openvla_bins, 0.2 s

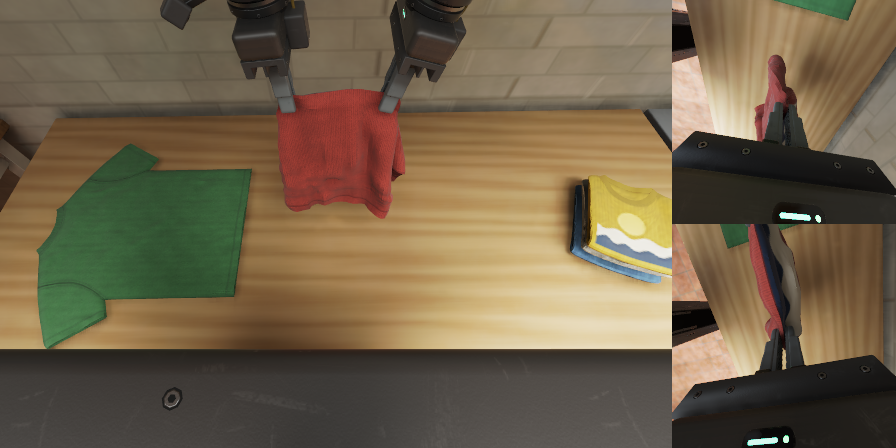R 71 -171 433, -24 48 84, 0 -87 50, 7. L -67 -170 434, 10 49 86, 0 -87 50, 6. Base. Head 0 60. Camera 638, 0 -50 -87

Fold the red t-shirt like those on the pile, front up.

128 128 128 128 128 128 14 128 128 128 128 128 128 11 128 128 128 128 128
